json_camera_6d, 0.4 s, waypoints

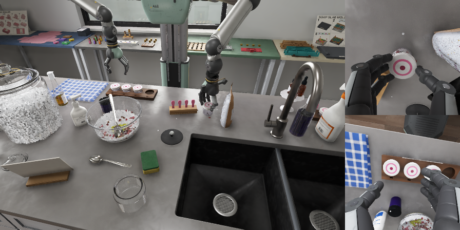R -329 -267 1233, 3 79 61, 100 -3 -1, 78, tips 0 -50 145, 23 46 147, 0 46 147, -23 47 147. L 189 -56 1075, 1 73 69, 40 63 -67, 53, tips 0 35 144, 23 -29 146, 0 -35 146, -23 -23 146. Base. Camera 1597, -3 -79 -62
{"right": {"position": [-0.329, -0.267, 1.233], "rotation": [-0.012, -0.615, 0.789, 1.000, -0.030, -0.008], "gripper": 0.078, "thumb": [0.000, -0.050, 0.145], "index": [0.023, 0.046, 0.147], "middle": [0.000, 0.046, 0.147], "ring": [-0.023, 0.047, 0.147]}, "left": {"position": [0.189, -0.056, 1.075], "rotation": [0.916, -0.284, 0.285, 0.402, 0.626, -0.668], "gripper": 0.053, "thumb": [0.000, 0.035, 0.144], "index": [0.023, -0.029, 0.146], "middle": [0.000, -0.035, 0.146], "ring": [-0.023, -0.023, 0.146]}, "base": [0.000, 0.000, 0.000]}

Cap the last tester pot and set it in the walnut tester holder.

{"right": {"position": [-0.329, -0.267, 1.234], "rotation": [-0.012, -0.614, 0.789, 0.999, -0.031, -0.008], "gripper": 0.078, "thumb": [0.000, -0.049, 0.145], "index": [0.023, 0.046, 0.147], "middle": [0.000, 0.047, 0.147], "ring": [-0.023, 0.046, 0.147]}, "left": {"position": [0.187, -0.057, 1.088], "rotation": [0.916, -0.279, 0.288, 0.401, 0.626, -0.669], "gripper": 0.038, "thumb": [0.000, 0.004, 0.134], "index": [0.023, -0.010, 0.141], "middle": [0.000, -0.015, 0.142], "ring": [-0.023, -0.007, 0.141]}, "base": [0.000, 0.000, 0.000]}
